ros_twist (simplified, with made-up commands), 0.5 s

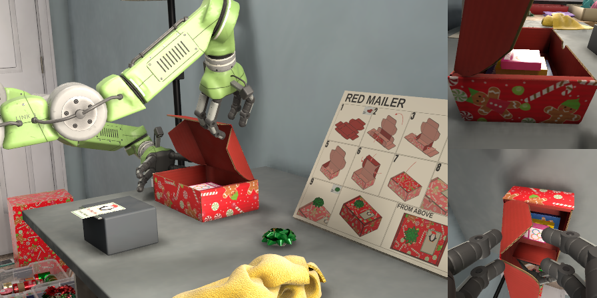R 592 -163 975, 28 42 -87, -94 -5 -32, 40, tips 18 -28 147, 18 28 146, -18 28 147, -18 -28 146. L 598 111 804, 6 -96 -27, -100 -6 0, 126, tips 19 101 127, 18 -103 128, -18 -102 129, -18 100 130. Base. Camera -38 -1281 1169, 48 86 -19, 87 -49 -5

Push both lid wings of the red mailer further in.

right_twist: {linear: {x: 0.026, y: -0.060, z: -0.092}, angular: {x: 0.16, y: 0.15, z: 0.05}}
right_gripper: {position: 0.040}
right_thumb: {thumb_x: 0.000, thumb_y: 0.000, thumb_z: 0.000}
right_index: {index_x: 0.000, index_y: 0.000, index_z: 0.000}
right_middle: {middle_x: 0.000, middle_y: 0.000, middle_z: 0.000}
right_ring: {ring_x: 0.000, ring_y: 0.000, ring_z: 0.000}
left_twist: {linear: {x: -0.092, y: 0.037, z: 0.116}, angular: {x: 0.13, y: 0.02, z: -0.02}}
left_gripper: {position: 0.126}
left_thumb: {thumb_x: 0.000, thumb_y: 0.000, thumb_z: 0.000}
left_index: {index_x: 0.000, index_y: 0.000, index_z: 0.000}
left_middle: {middle_x: 0.000, middle_y: 0.000, middle_z: 0.000}
left_ring: {ring_x: 0.000, ring_y: 0.000, ring_z: 0.000}
cmd_vel: {linear: {x: 0.000, y: 0.000}, angular: {z: 0.000}}
